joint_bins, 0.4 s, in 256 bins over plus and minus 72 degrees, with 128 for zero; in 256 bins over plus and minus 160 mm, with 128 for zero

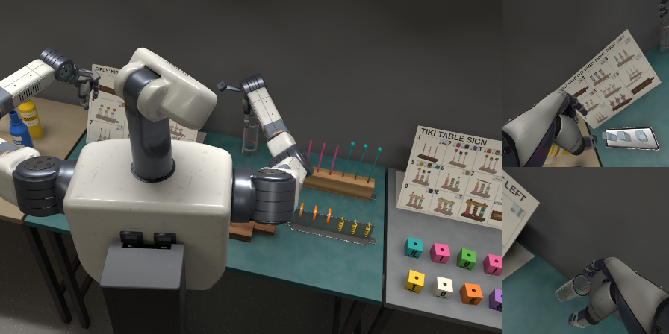R joints 53 16 -38 59 21 -67 31, 750 -203 208, -1 0 -100, 99 -12 -1, 82, tips 15 -2 125, 24 95 126, 7 96 126, -10 40 66, -22 39 59. L joints 73 56 -73 89 68 -58 20, 650 303 313, 0 0 -100, -97 25 0, 27, tips 15 -18 124, 15 -76 126, 6 -43 75, -10 -40 66, -21 -39 59. Torso joints 871. Base. Camera -574 -132 1281, 70 -5 -71, 0 -100 7

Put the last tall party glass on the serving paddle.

137 123 129 105 131 138 119 219 128 128 128 128 128 128 128 128 128 128 128 128 128 128 128 128 128 128 128 128 128 128 70 128 128 128 128 128 128 128 128 128 128 128 128 128 128 128 128 128 128 128
